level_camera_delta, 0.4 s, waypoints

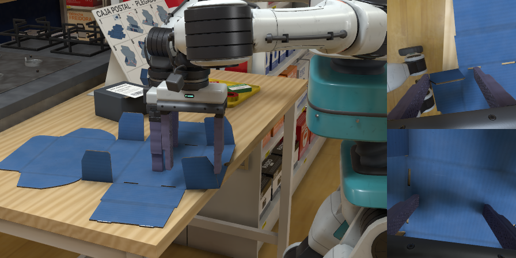R -67 518 1181, -1 100 0, -20 0 -98, 128. L -3 472 1020, 1 100 0, -98 1 21, 87. Base. Camera 533, 0 36 93, 100 1 0

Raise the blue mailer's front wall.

R500519500500500500500 L464479507500500502499 B500500500
